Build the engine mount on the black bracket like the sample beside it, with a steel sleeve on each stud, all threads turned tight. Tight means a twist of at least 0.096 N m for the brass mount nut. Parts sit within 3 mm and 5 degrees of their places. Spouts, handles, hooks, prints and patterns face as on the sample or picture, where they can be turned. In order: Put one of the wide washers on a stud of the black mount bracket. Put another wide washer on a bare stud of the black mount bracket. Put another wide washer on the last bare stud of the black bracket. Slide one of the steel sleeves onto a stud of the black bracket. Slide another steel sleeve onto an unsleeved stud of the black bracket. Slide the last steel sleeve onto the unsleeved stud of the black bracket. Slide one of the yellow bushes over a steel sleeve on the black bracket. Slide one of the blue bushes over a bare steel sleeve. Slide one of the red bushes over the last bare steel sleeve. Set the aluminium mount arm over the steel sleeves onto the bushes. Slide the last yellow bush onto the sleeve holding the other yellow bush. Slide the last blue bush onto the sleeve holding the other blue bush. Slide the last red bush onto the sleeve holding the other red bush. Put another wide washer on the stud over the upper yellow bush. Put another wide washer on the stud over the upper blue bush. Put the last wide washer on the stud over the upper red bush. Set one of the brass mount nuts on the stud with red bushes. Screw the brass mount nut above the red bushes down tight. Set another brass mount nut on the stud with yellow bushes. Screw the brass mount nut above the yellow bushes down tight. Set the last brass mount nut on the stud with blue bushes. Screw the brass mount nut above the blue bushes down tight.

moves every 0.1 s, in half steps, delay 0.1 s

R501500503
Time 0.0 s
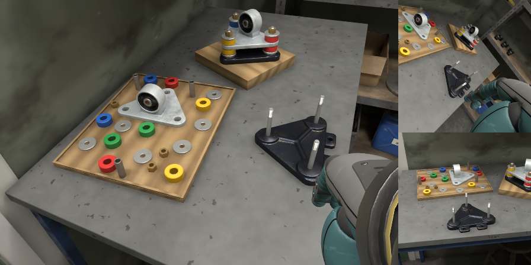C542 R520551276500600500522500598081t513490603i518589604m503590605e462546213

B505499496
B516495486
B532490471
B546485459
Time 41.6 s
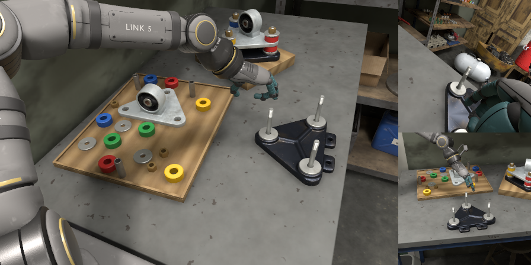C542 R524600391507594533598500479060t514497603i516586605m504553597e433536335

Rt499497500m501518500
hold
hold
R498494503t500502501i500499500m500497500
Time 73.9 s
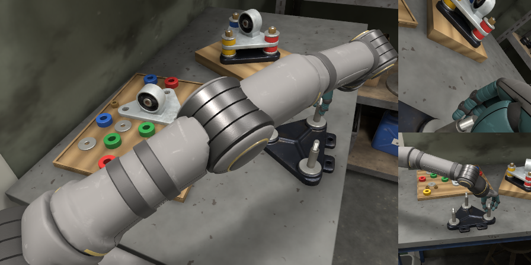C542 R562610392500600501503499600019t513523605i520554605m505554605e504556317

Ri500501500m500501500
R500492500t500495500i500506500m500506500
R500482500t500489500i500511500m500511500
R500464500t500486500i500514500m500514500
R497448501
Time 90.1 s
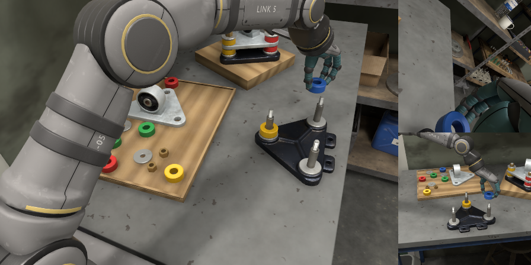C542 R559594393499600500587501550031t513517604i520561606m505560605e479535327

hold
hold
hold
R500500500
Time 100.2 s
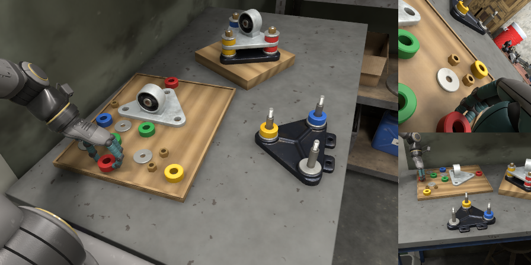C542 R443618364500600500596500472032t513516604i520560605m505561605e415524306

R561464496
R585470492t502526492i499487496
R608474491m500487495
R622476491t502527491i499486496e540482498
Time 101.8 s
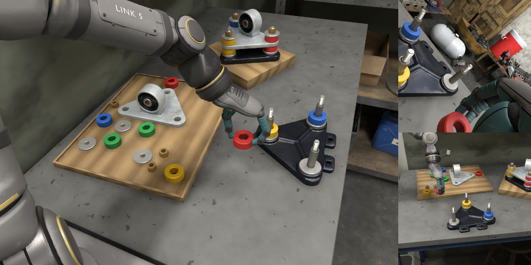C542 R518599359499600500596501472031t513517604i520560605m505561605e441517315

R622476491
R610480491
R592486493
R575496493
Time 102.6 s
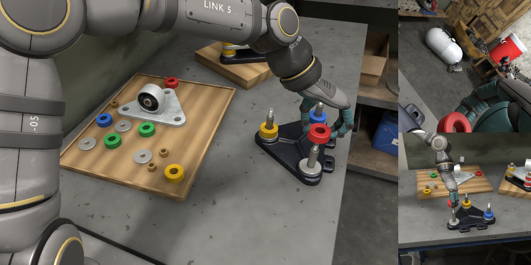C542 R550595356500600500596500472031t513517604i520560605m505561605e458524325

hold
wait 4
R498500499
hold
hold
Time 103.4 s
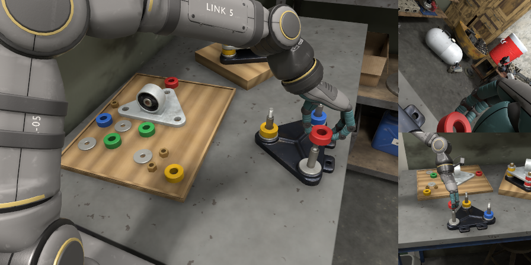C542 R550596356500600500596500472031t513517604i520560605m505561605e459524326

hold
R499506502
R496512502
R496526502
R499534502
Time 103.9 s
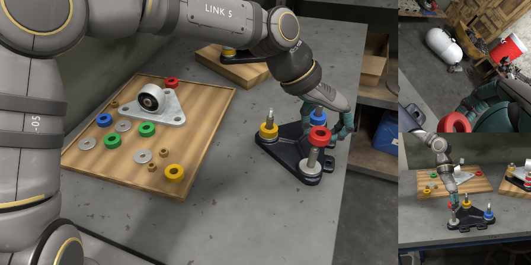C542 R550597356500600500596500472031t513517604i520560605m505561605e458525326

R500536500
R500528500
R500522500
R500518500
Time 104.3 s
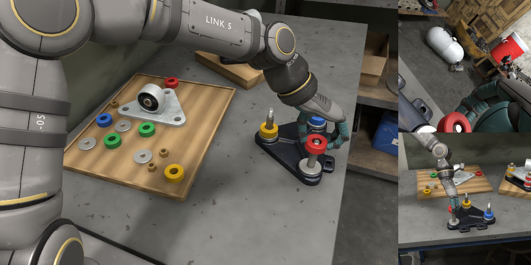C542 R549603357500600500596500472031t513517604i520560605m505561605e459526328

R502522501
R500526500
R500534500t502532488
R500540500
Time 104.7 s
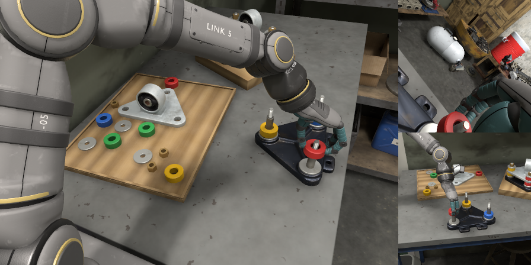C542 R549606357500600500596500472031t513517604i520560605m505561605e459528329

R500544500
R500544500
R501538498
R501532498
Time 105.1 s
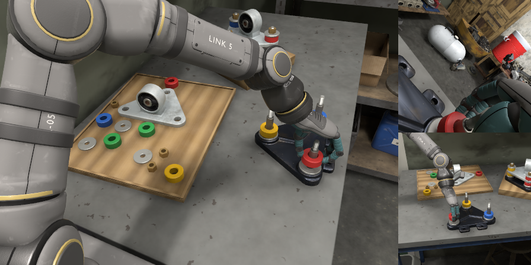C542 R549613357500600500596500472031t512517604i520560605m505561605e460530332

R500524500
R500518500
R500516500
hold
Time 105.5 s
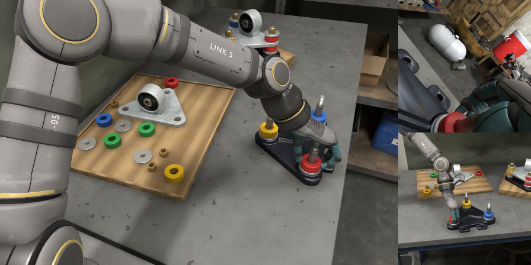C542 R549616357500600500596500472031t512517604i520560605m505561604e461532333

hold
R500506500t501518496i499492498m500492498
R498500499500500500500t500501500i500500501m500500501
R498498499t500499500i500501500m500501500
Rt500499500i500501500m500501500
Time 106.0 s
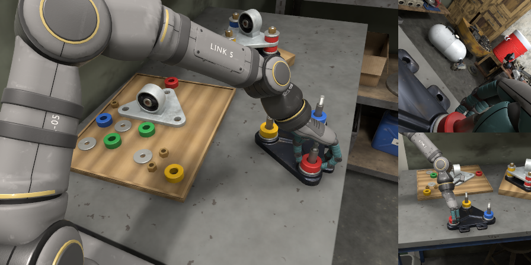C542 R549616357500600501596500472034t512515604i520561605m505562605e461532333

Rt500498500i500501500m500501500
Rt500498500i500502500m500502500
Rt500493500i500508500m500508500
Rt500495500i499509500
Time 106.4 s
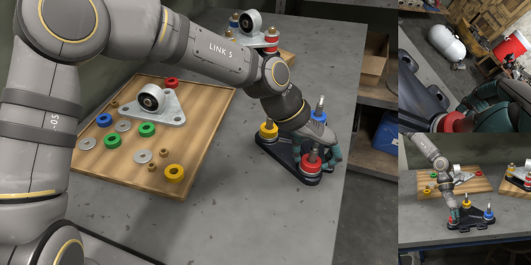C542 R549616357500600501596500472038t512513604i520563605m505564605e460531333

R502500501t500497500i500505500m501504500
Ri500501500
R502494501t501495500i500504500m500505500
R499484502t501489500i500510500m500511500
R496466502t500485500i500516500m500516500
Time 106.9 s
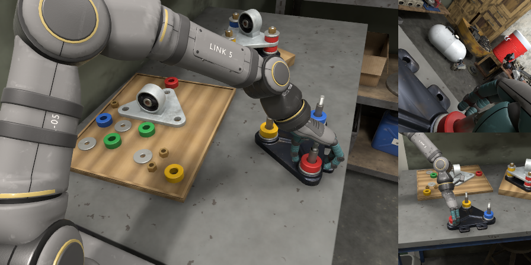C542 R549616357500600501596500472049t512508604i520570605m506570605e460531333

R495450504t500486499i500512500m500514500
R491428506
R486412510i500503499
R461416525m500501500
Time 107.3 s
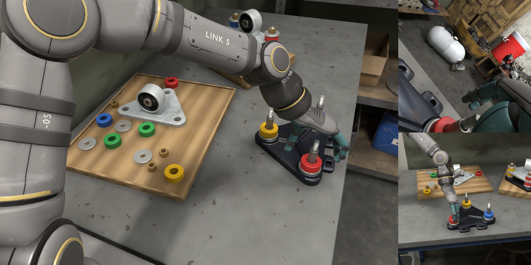C542 R548608357501600501596500472081t513493604i520585605m505586605e458528330

R432438543499502502500
R403466560
R391486568
R387496570500502500500
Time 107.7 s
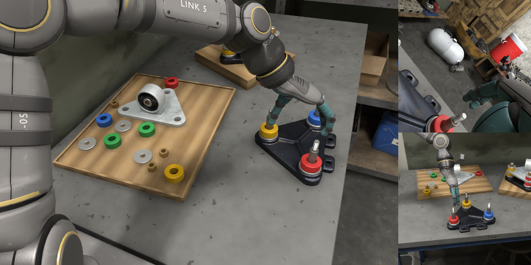C542 R538596364500600501596500471081t513491603i520587605m505587605e452524326

R386500572
R386502572500504500500
R387502573
R388502572499504502500
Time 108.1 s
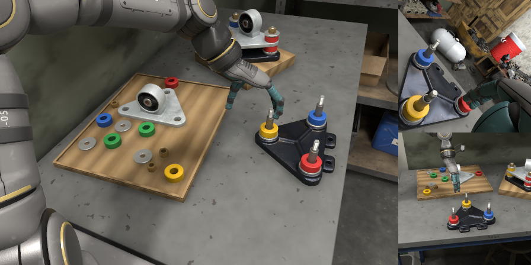C542 R518595376501600501595500470081t513491603i520587605m505587605e442524326

R388502572
R387500570
R386500572
R386500572500502500500
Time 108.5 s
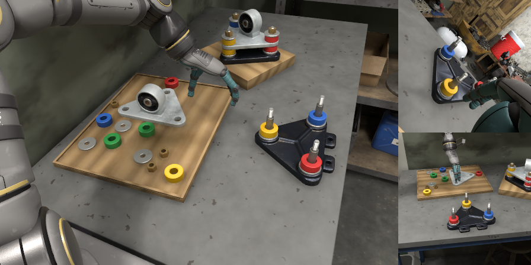C542 R498596388500600500595500468081t513491603i520587605m505587605e435528328

R388502572
R393502568499504502500
R400502562501502503500
R415504554
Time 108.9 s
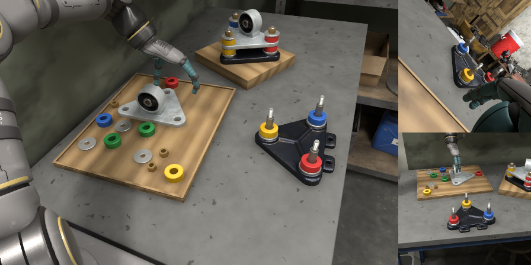C542 R478596401501600500594499467081t513491603i520587605m505587605e430534333

R432508543
R454512529
R473516518500502500500
R489514509
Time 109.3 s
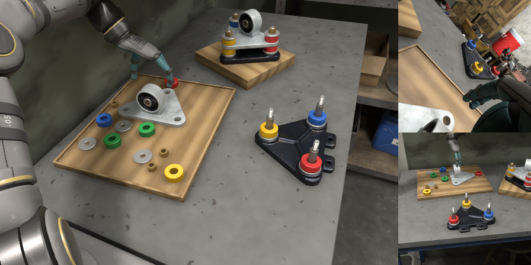C542 R465597409500600500594500466081t513491603i520587605m505587605e428542338

hold
hold
hold
hold
hold
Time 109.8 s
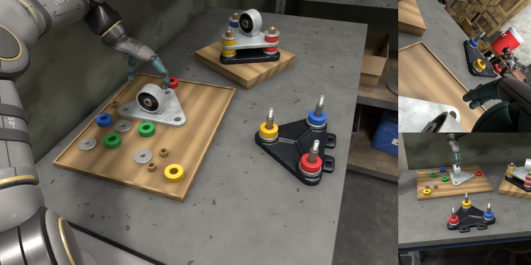C542 R463599410500600500594500466081t513491603i520587605m505587605e428544339

hold
R504498498
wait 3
R503520499
R503540499
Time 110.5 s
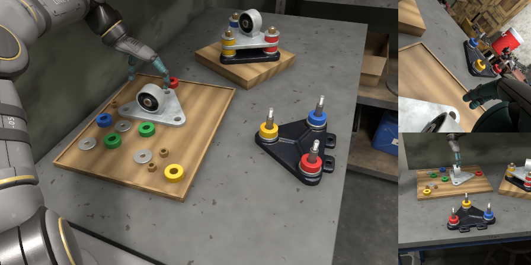C542 R463599410500600500594500466081t513491603i520587605m505587605e428543339

R502556501
R502556501
R500540500
R501524498
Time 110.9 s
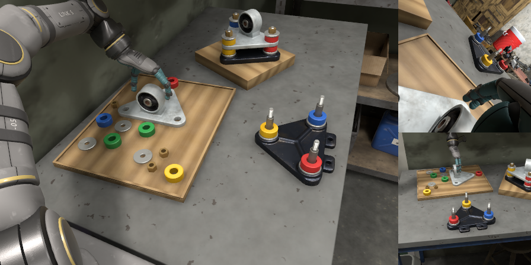C542 R463608410500600500594500466081t513491603i520587605m505587605e427546340

hold
hold
hold
Rt502508501i498495501m498493500
Rt504524501i498488502m498480500
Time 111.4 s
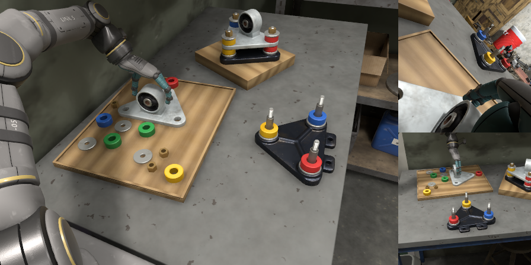C542 R463610410500600500594500466081t513491604i520587605m505587605e426547341

Rt504535501i498477503m498481501
Rt503534499i500477501m499482500
Rt502535497i501477500m499480498
Rt502538495i502477499m499479496
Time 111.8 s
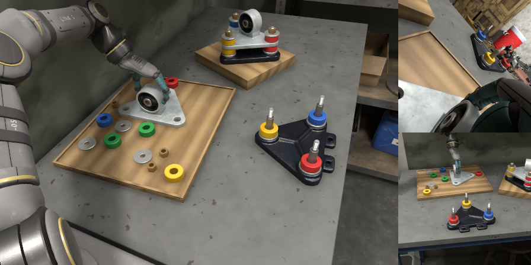C542 R463610410500600500594500466062t516503606i519577607m503577606e426547341

Rt500539495
Rm500481496
Rt500541495m500482497
Ri499480500
hold
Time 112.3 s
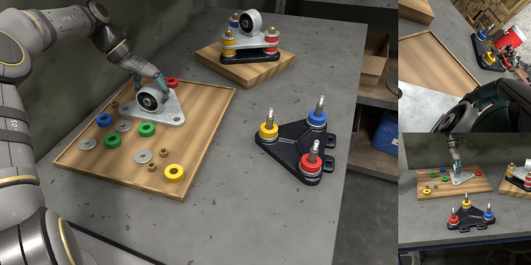C542 R463610410500600500594500466061t516502606i520575607m502575606e427547341

hold
R503492499
R504482498500498500500
R506466495500496500500
R512448486500492500500
R525444466500484500500
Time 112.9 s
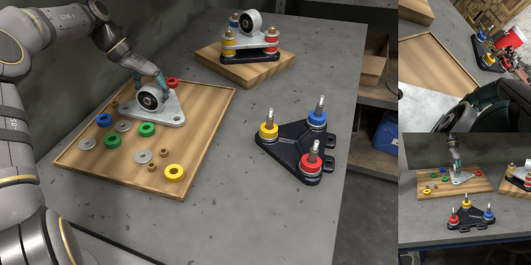C542 R463608410500600500594500467061t516502606i520576607m502576606e427545340

R538444448500472500500
R549452434501464498500
R557458430501458498500e503416417
R564464430500456500500
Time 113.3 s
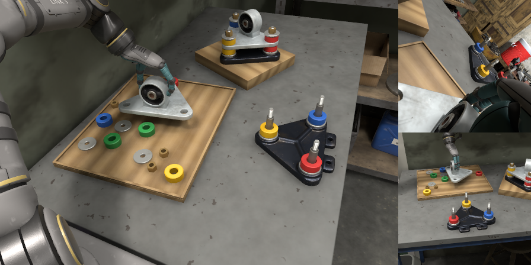C542 R468600403500600500598500480061t516502606i520576607m502576606e426534331

R569466434500454500500
R572466437500454500500
R574464441500456500500
R578464446498456499500
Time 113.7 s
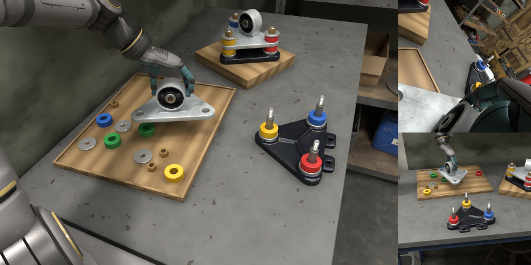C542 R480594392500600501600500508061t516502606i520576607m502576606e431521316

R580464450498456499500
R584466455500456500500
R585466461500456500500
R589466466500456500500
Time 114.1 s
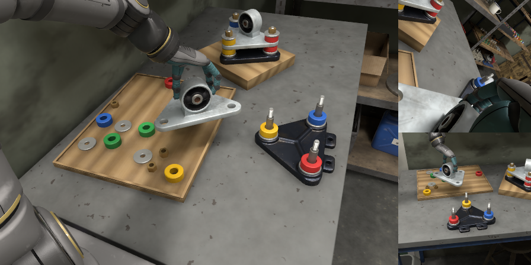C542 R494589383500600500594500534061t516502606i520576607m502576606e443513303

R591468470500454500500
R595476475500454500500
R597482479500454500500
R602488485501456498500
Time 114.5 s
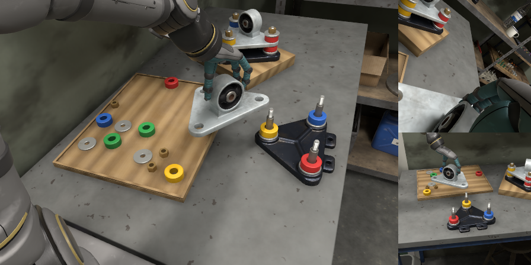C542 R509585377499600500581501558061t516502606i520576607m502576606e452511296

R607490488501454498500
R611492493501454498500
R610492498501454498500
R604492500501456498500
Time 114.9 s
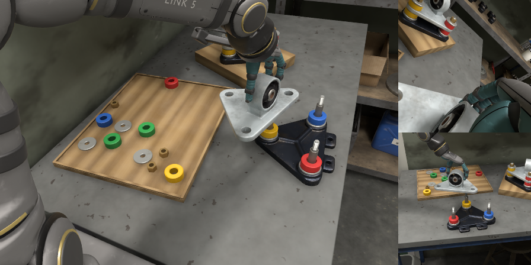C542 R527583375500600499563501578061t516502606i520576607m502576606e455514306

R595494502503460499500
R583498503502466501500
R567502505500474500500
R545508504500482500500
